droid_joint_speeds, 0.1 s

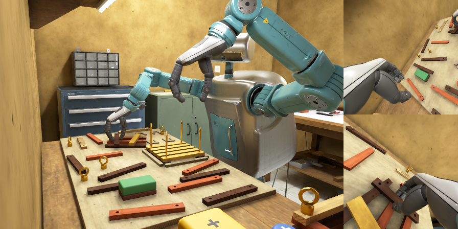R joints 124 29 -109 102 63 -71 88, 628 -121 43, 0 0 -100, 99 -14 0, 19, tips 15 29 125, 21 63 126, 4 63 126. L joints 145 73 -88 91 98 -90 7, 531 425 277, 0 0 -100, -97 24 0, 36, tips 15 -21 124, 21 -72 125, 4 -72 125. Torso joints 134. Base. Camera 788 960 338, -35 -92 -18, -93 36 1

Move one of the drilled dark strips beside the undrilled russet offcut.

[0.01, 0.00, 0.00, 0.01, 0.00, 0.00, 0.01, 0.97, 0.005, 0.052, -0.014, -0.005, -0.029, -0.010, 0.000, -0.017, -0.006, 0.00, 0.00, 0.00, 0.01, 0.00, 0.00, 0.00, 0.63, 0.000, 0.000, 0.000, 0.000, 0.000, 0.000, 0.000, 0.000, 0.000, 0.000, 0.000, 0.000, 0.00]
